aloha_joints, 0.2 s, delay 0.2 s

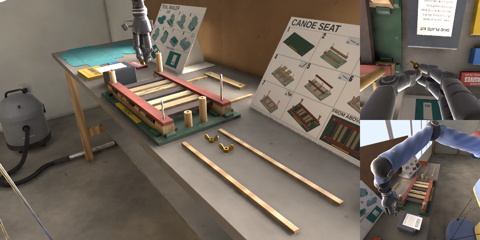R joints 110 -10 -112 73 -71 26 84, 769 282 910, -1 -1 -100, 0 100 -1, 0, tips 0 -7 175, 15 6 179, -15 3 176. Torso joints 594. Base. Camera 256 -957 1244, 42 80 -43, 86 -50 -8
[1.916, -0.178, -1.955, 1.276, -1.246, 0.460, 1.460, 0.00, 0.000, -0.007, 0.175, 0.015, 0.006, 0.179, -0.015, 0.003, 0.176, 0.594, 0.000, 0.000, 0.000]

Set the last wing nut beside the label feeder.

[1.853, -0.184, -1.993, 1.284, -1.194, 0.400, 1.479, 0.00, 0.000, -0.002, 0.173, 0.015, -0.004, 0.174, -0.015, 0.002, 0.175, 0.594, 0.000, 0.000, 0.000]
